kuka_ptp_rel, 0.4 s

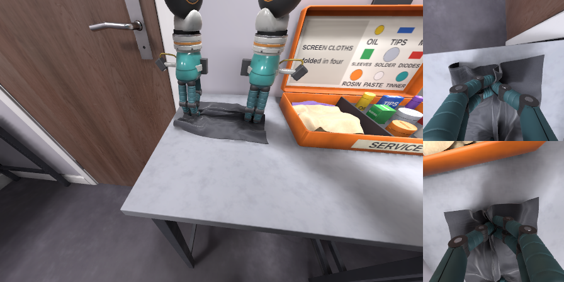R joints 105 26 -117 68 -61 56 58, 530 -52 23, 1 0 -100, -99 12 -1, 0, tips 0 -7 146, 12 6 147, -12 4 147. L joints 97 35 -105 69 -73 62 42, 542 110 21, 0 0 -100, 99 -12 0, 0, tips 0 5 145, 12 -6 146, -12 -6 146. Torso joints 484. Base. Head 8 42. Camera 191 12 227, 74 10 -67, 14 -99 0

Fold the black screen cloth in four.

R: PTP_REL {A1 2.96, A2 2.19, A3 1.01, A4 2.38, A5 0.95, A6 2.23, A7 0.22}
L: PTP_REL {A1 2.74, A2 1.87, A3 0.97, A4 2.49, A5 1.01, A6 2.36, A7 0.81}
